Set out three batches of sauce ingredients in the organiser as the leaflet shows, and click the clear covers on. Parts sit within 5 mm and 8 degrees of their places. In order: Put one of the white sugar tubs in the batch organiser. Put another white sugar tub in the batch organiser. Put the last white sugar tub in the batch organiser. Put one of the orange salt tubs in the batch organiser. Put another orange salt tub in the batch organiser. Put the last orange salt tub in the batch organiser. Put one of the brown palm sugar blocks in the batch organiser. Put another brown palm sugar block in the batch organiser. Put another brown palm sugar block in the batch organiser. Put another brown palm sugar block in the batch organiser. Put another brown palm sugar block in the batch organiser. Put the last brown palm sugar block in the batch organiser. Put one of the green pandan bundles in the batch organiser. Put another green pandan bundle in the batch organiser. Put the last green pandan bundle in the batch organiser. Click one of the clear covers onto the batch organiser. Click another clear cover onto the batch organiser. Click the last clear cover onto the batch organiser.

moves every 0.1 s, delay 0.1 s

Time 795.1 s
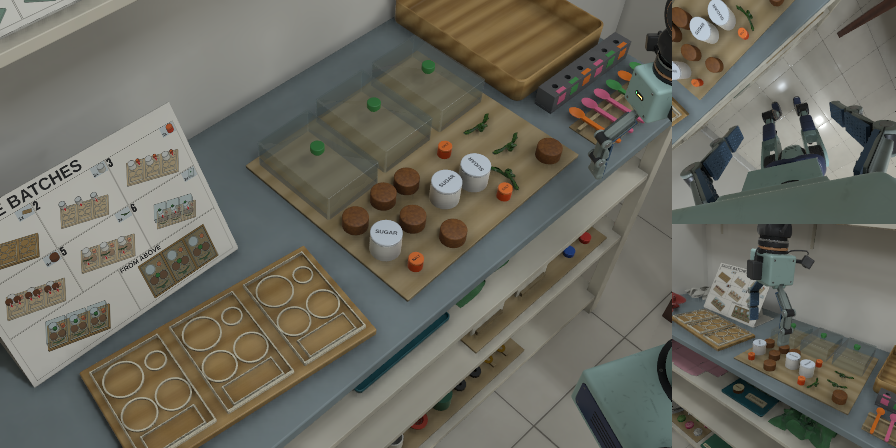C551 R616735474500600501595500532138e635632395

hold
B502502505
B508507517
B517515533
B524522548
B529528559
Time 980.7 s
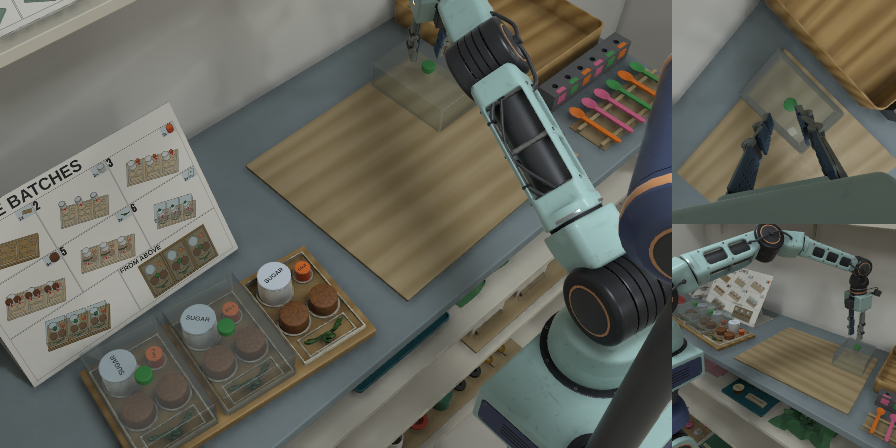C551 R547772587495597523598500522041e555694483

R505511509
R501508503
R499505500
hold
hold
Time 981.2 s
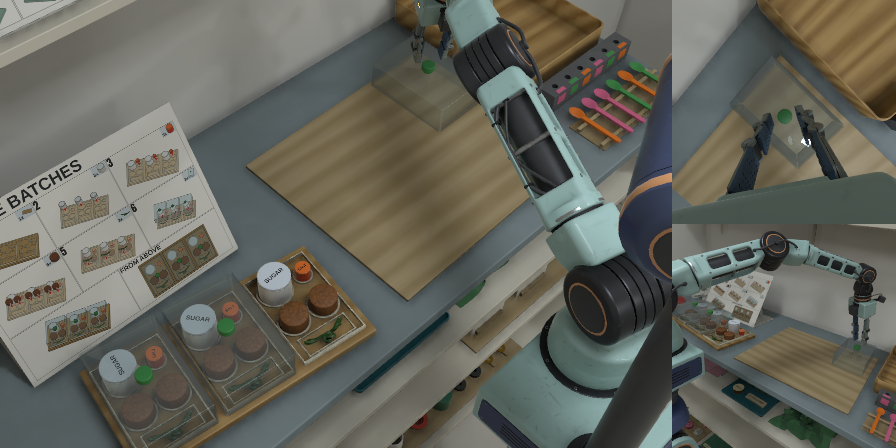C551 R549776589494597525598500521041e556697485

R500500500
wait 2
R500502499
R501506498
R500510498
R500513499
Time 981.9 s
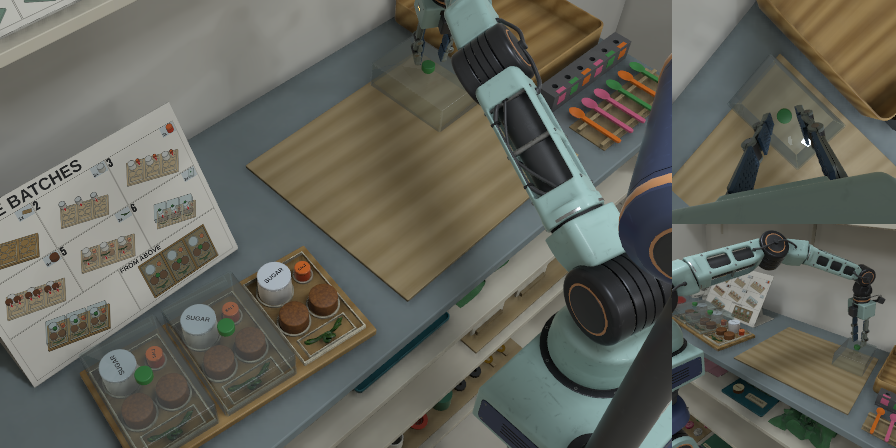C551 R549778588494597525598500521041e555697484

R500513500
R501511500
R501507500
R500505500
hold
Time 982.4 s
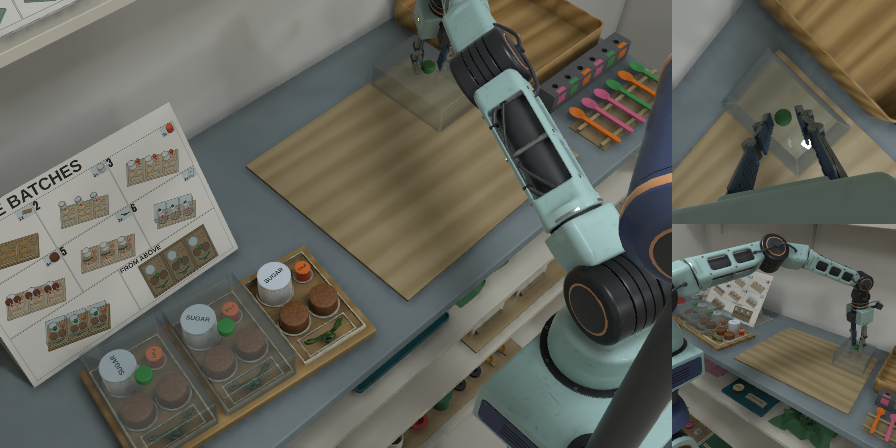C551 R549784588494597525598500521041e555699485

hold
R500500500501499499477
hold
R500500500500500500500
hold
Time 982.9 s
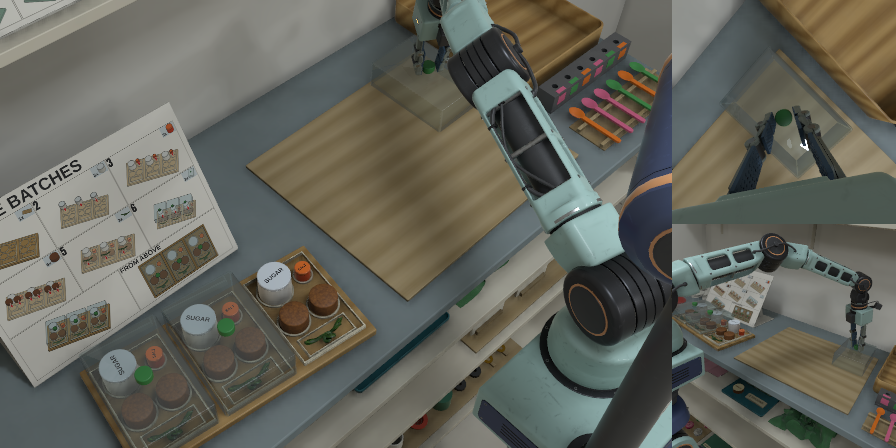C551 R549784588495597526598499522027e554699484

hold
hold
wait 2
R501496500
R500491498
R496486491
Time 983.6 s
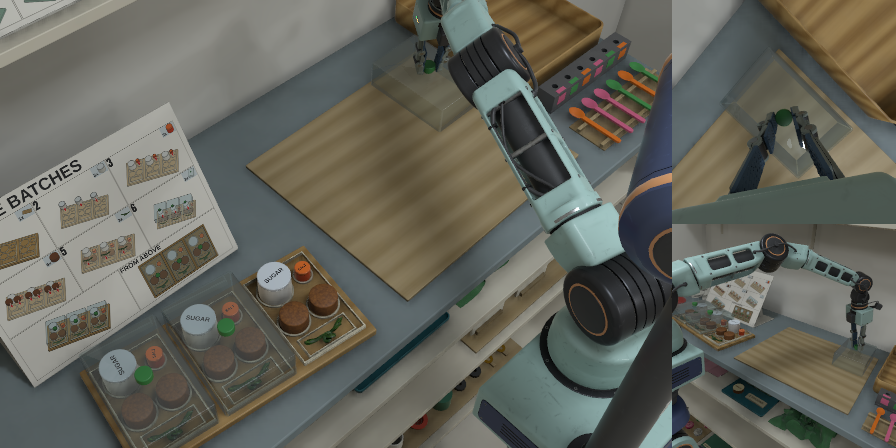C551 R549782588495597525598500521027e554698484

R491483481500501500500
R485481469e476468474
R482481461500501499500
R479483455500501499500
R479484453499502499500
